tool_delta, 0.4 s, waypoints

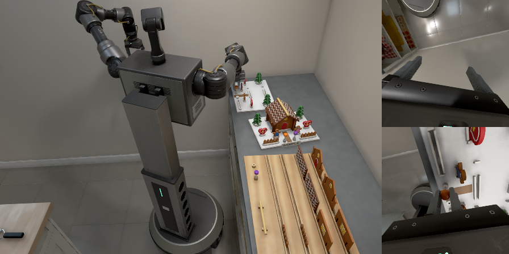R 205 1118 1600, 1 100 0, 100 -1 3, 20. L -444 856 1670, 0 100 0, -90 0 44, 110. Base. Camera 1189, -7 67 74, 100 10 0

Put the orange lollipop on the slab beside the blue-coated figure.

R500500502500500500518 L501501500 B500500500
